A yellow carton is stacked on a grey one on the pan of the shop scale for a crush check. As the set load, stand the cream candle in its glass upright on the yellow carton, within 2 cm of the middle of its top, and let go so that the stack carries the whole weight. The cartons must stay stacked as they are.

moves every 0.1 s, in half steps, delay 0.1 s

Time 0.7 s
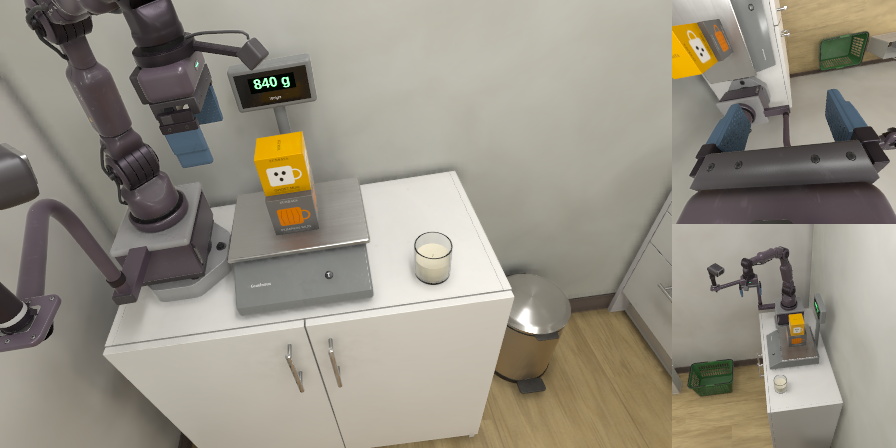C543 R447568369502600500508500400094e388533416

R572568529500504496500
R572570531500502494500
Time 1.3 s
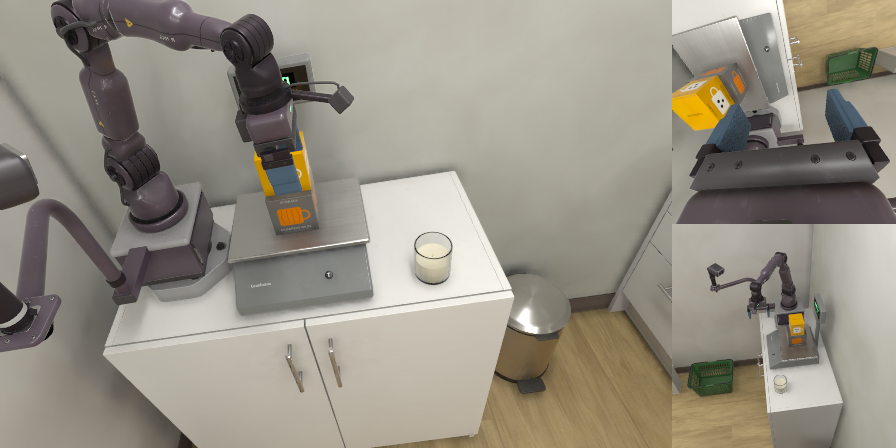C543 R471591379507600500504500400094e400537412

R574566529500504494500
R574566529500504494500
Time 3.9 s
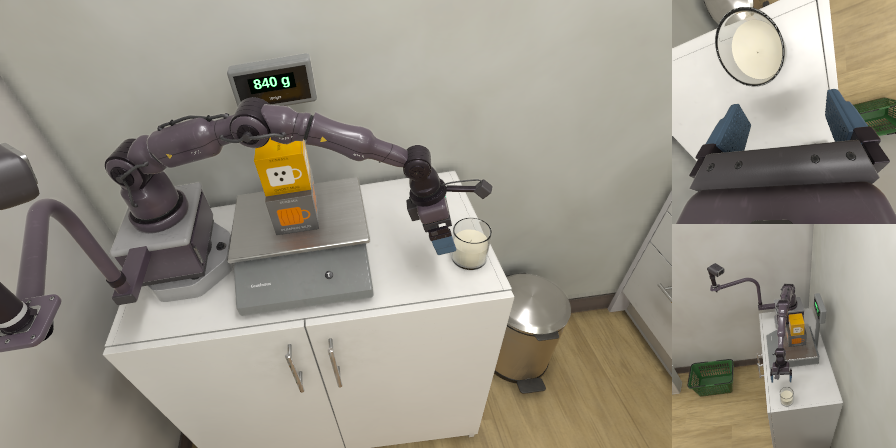C543 R535656404534594498496500400094e448586414

R546502516500492472500
R532510510500494478500
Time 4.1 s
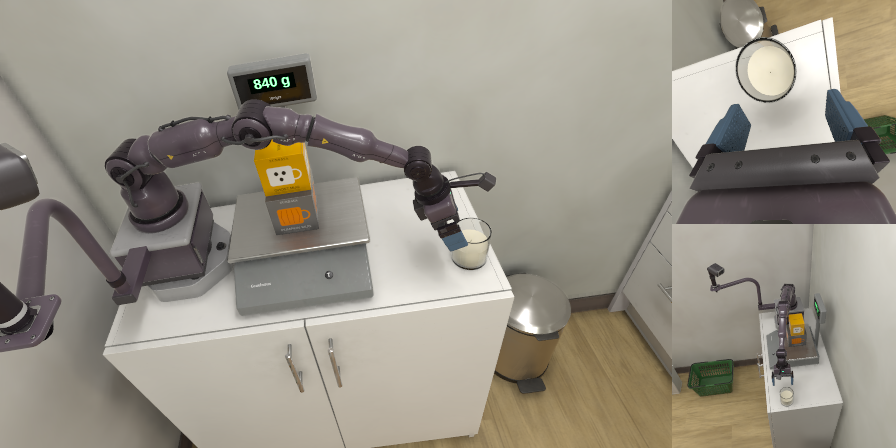C543 R540657406543590500499500400094e448588414

R518524506500496486500
R506538502500498492500
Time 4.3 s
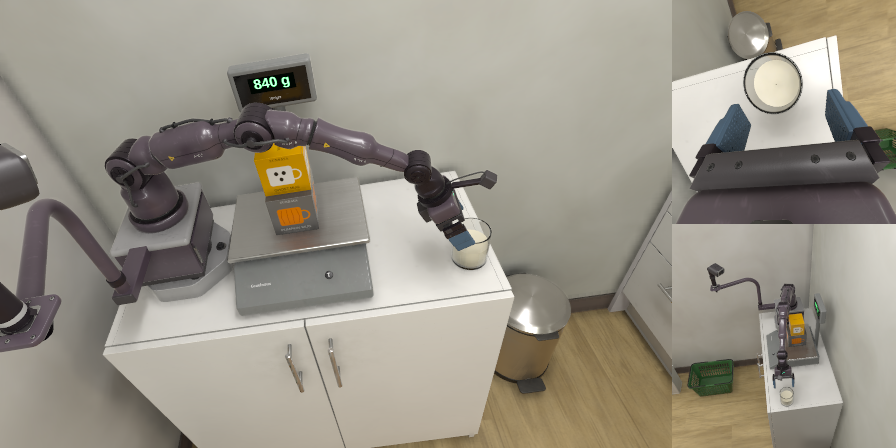C543 R542659407549587500501500400094e449589414

R500550500
R500554500
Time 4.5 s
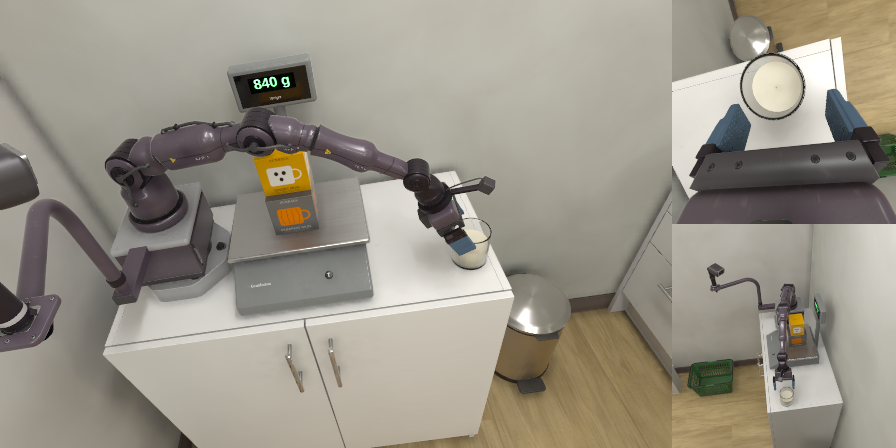C543 R542664407550587500501500400094e449592413

R500546500
R492554498498500504460
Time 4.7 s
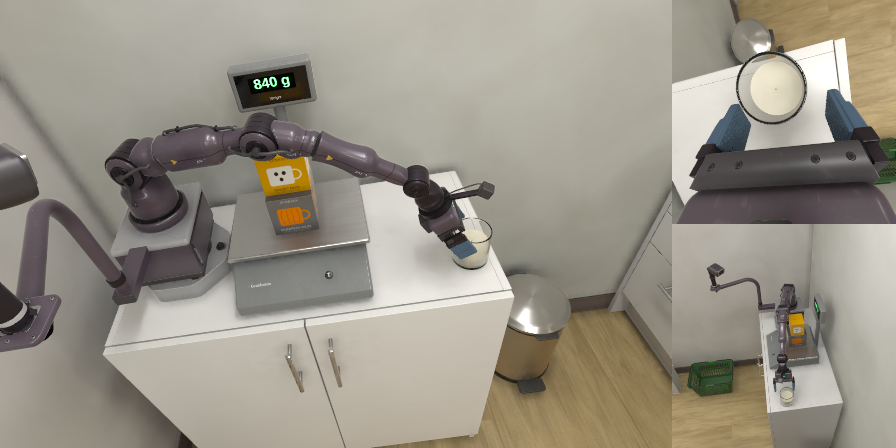C543 R544665407553585502502502400094e449593412

R490554496496502508460
R508484498498502496507
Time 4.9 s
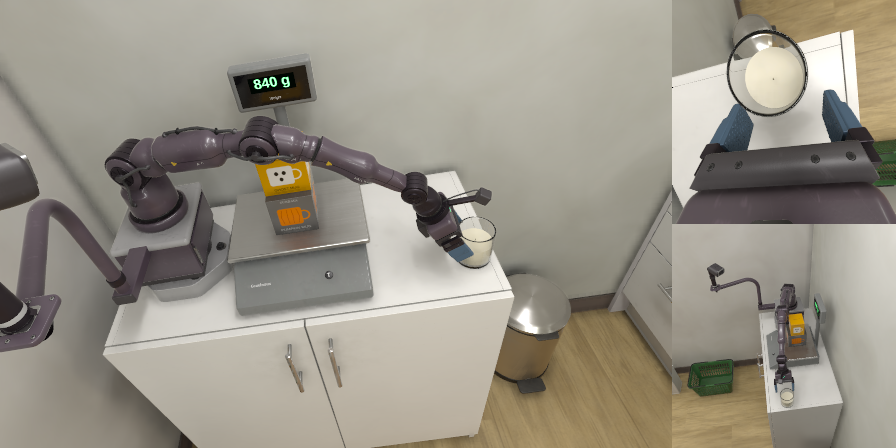C543 R543669407551586503502502400066e450595412

hold
R502486500500500500500
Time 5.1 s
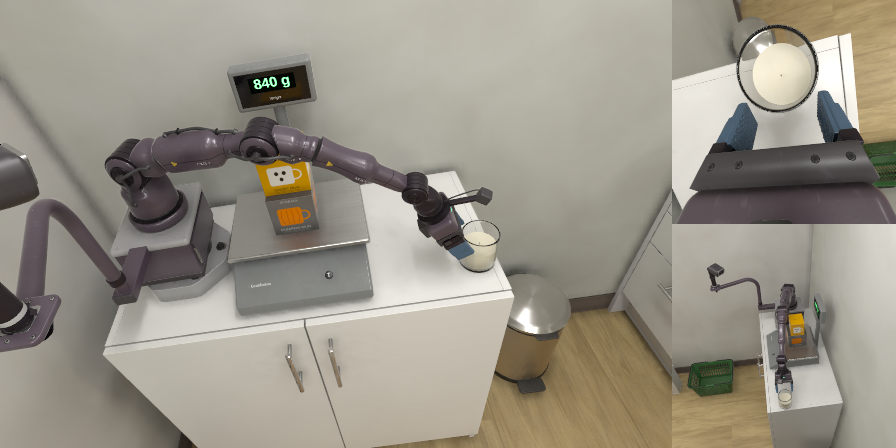C543 R543665407553585503502503400094e449593412

hold
R500500500
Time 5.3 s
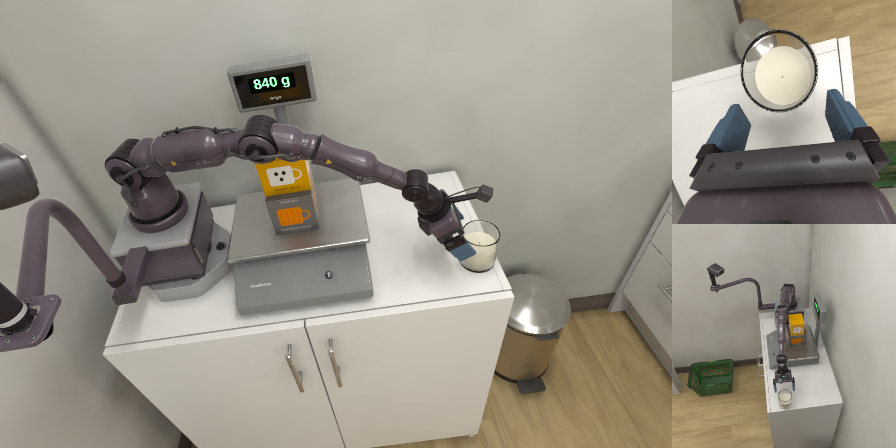C543 R543666407552585504502503400094e449593412

R500502500498500498500
R504502498496498494500
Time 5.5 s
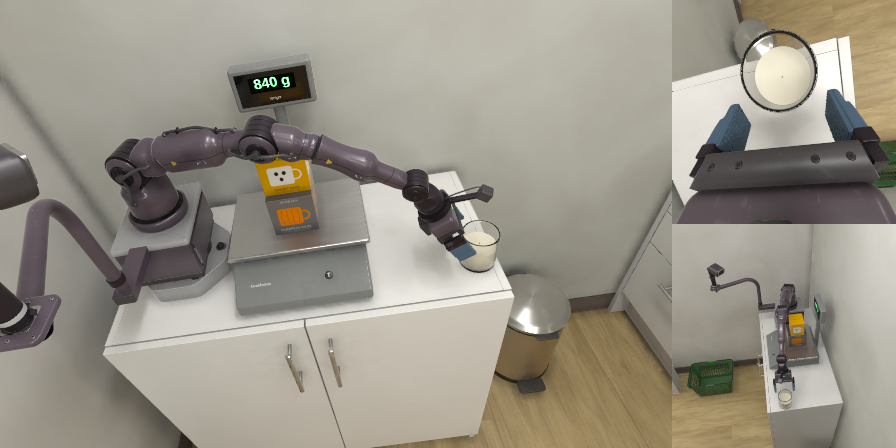C543 R543666407553585503502502400094e449593412

R506502498496494488500
R508504498498490480500
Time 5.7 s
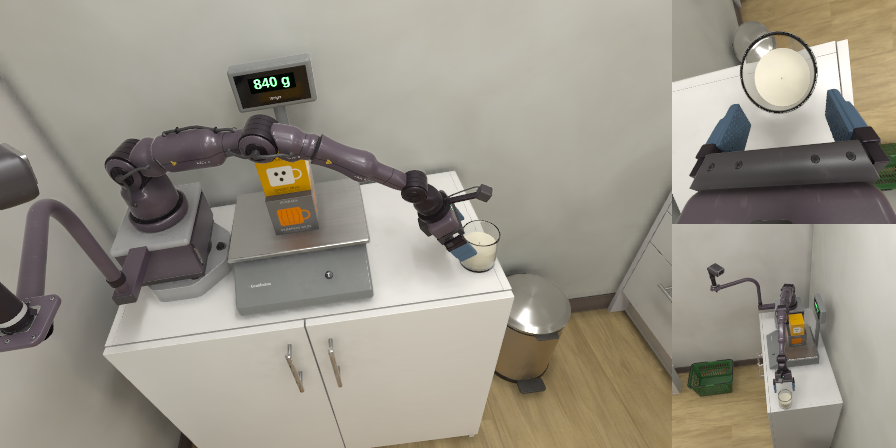C543 R544666407556583503504500400094e449593411

R508506496500488476500
R510506498502486474500
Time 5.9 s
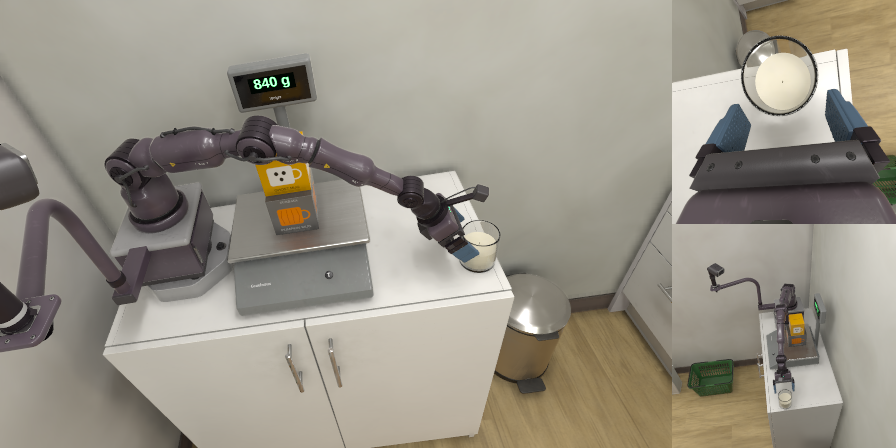C543 R545667407563577505509500400094e448593408

R512506498504486474500
R514506500504488476500
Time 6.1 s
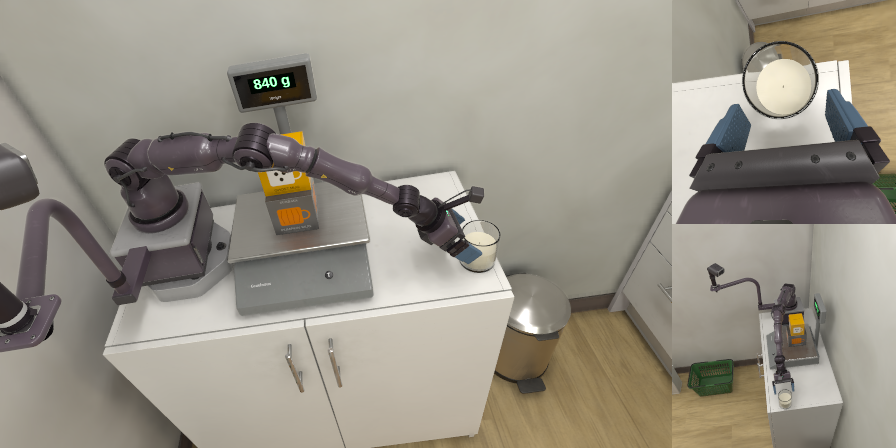C543 R546668407570571510514500401094e447595403

R514506500504490480500
R516506502502492486500
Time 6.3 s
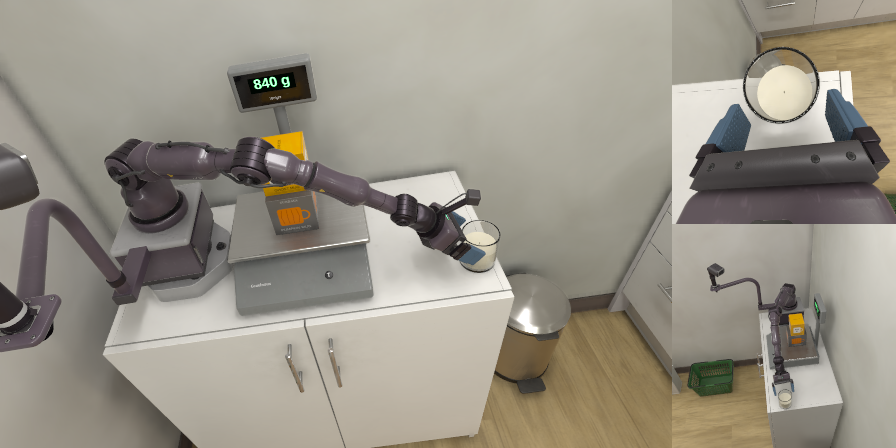C543 R548668407575565514518500402094e446599398

R518504500502496490500
R520506502
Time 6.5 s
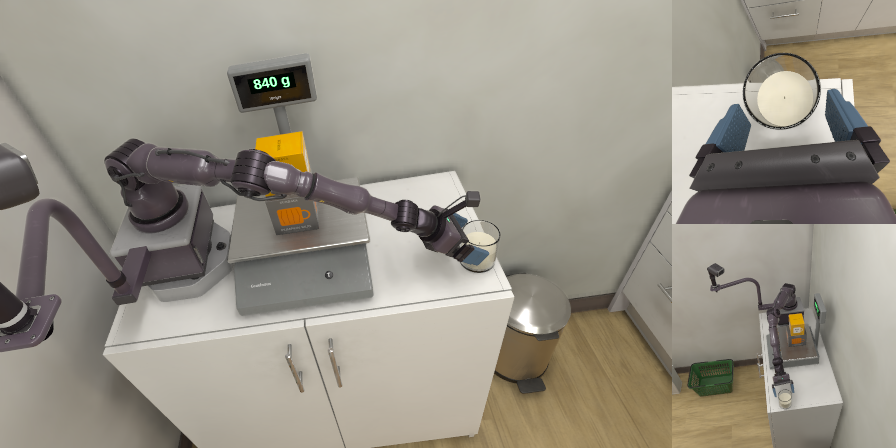C543 R550669407577562515520500402094e446603397

R520506504
R520504506
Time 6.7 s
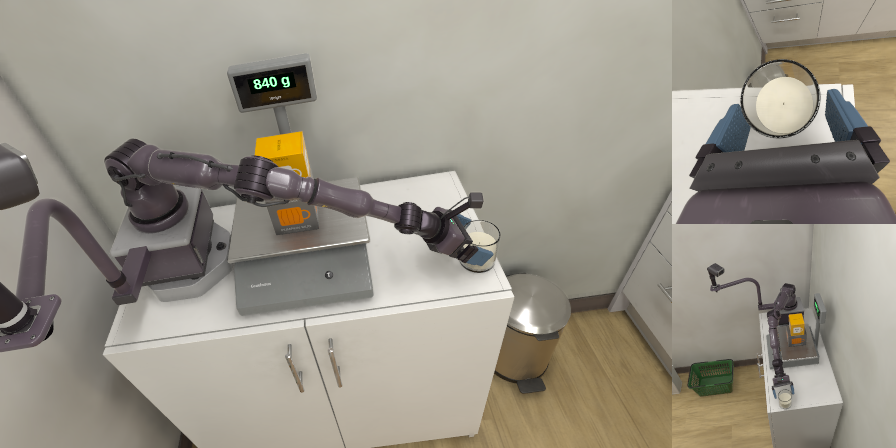C543 R552669407577562516520500402094e447606399

R518504504
R512504504
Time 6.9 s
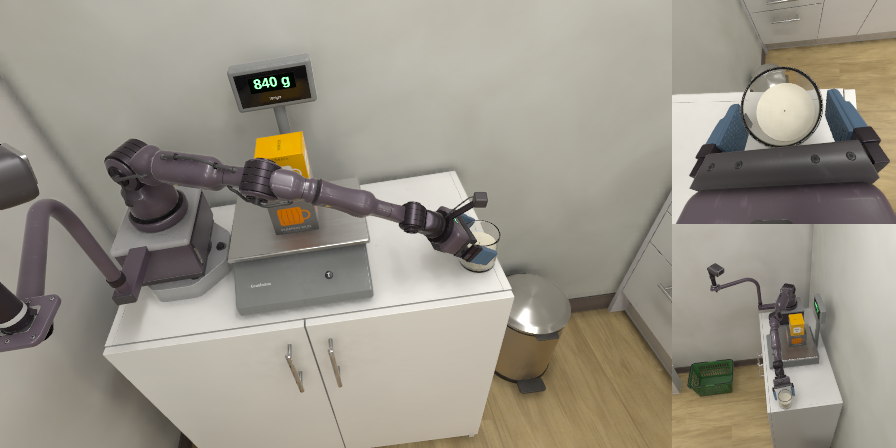C543 R554670407577562516520500402094e448609401

R508502502
hold
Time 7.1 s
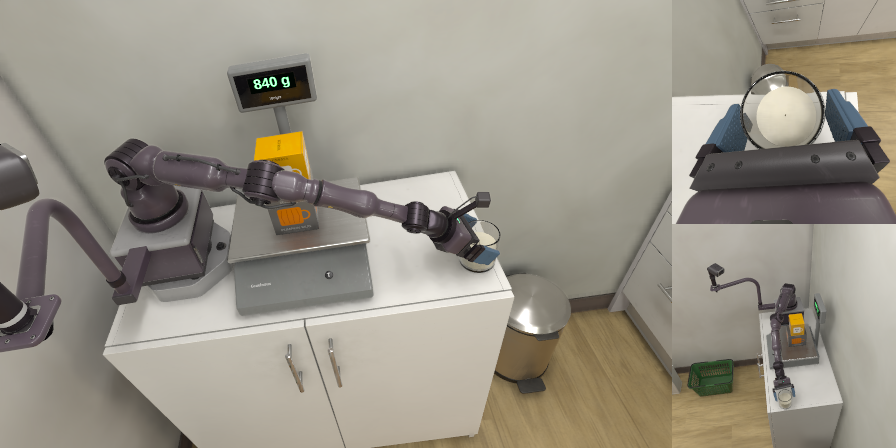C543 R555670408577562516520500402094e448610402

hold
hold
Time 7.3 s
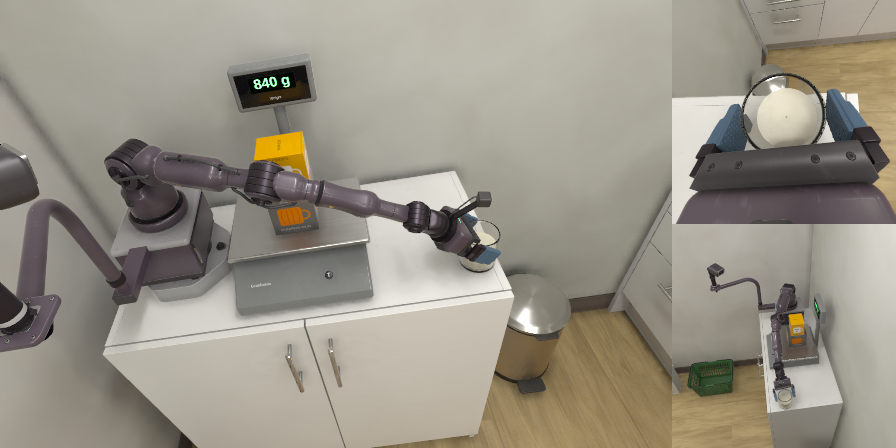C543 R555670408577562516520500402094e448611403

R500498500500500500460
R500500500500500500460
R500500500500500500460
